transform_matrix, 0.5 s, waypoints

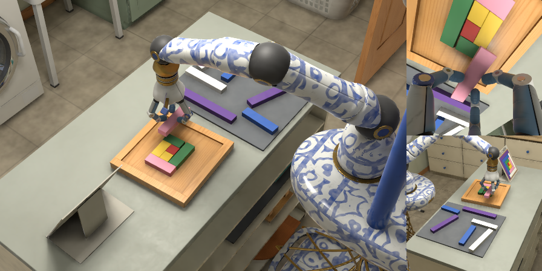R 568 193 81, -3 -1 -100, 100 7 -3, 32, tips 0 -28 134, 19 12 133, -18 12 133. Base. Camera -225 1037 1315, 41 -51 -75, -79 -62 -1
matrix: -0.068 0.997 -0.032 0.568 0.998 0.068 -0.006 0.193 -0.004 -0.032 -0.999 0.081; gripper: 0.032; thumb: 0.000 -0.028 0.134; index: 0.019 0.012 0.133; middle: -0.018 0.012 0.133
base: 0.000 0.000 0.000

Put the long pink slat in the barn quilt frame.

matrix: -0.069 0.997 -0.040 0.584 0.998 0.068 -0.007 0.278 -0.004 -0.041 -0.999 0.068; gripper: 0.017; thumb: 0.000 -0.023 0.131; index: 0.019 0.009 0.132; middle: -0.018 0.008 0.132
